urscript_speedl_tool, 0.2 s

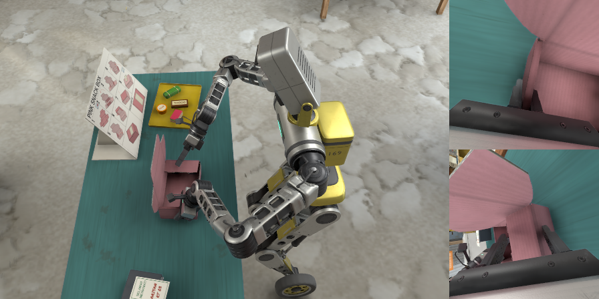R -188 1323 1002, -52 65 -56, 2 66 75, 72. L -192 1401 802, -48 87 0, 1 0 100, 9. Base. Camera 1422, -1 78 62, 100 1 0

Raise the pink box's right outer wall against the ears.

speedl(in_tool([0.000, 0.000, 0.000, 0.00, 0.00, 0.00]), a=5) # right
rq_move(87) # right
speedl(in_tool([0.000, 0.000, 0.000, 0.00, 0.00, 0.00]), a=5) # left
rq_move(239) # left
set_base([0.000, 0.000, 0.00])
